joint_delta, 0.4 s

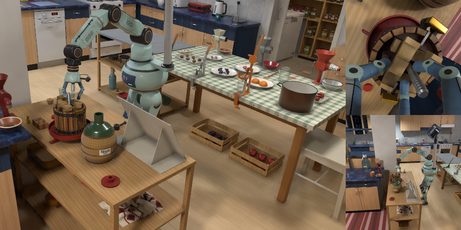R joints -15 52 69 7 46 10, 643 196 234, 13 14 -98, 99 -1 13, 40, tips 0 -33 147, 22 15 145, -21 15 145. Torso joints 321. Base. Camera 1523 1741 1021, -66 -60 -44, -70 71 8

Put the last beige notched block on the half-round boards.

R500492497499511502504t500501500i504501501m495500502 B500500500
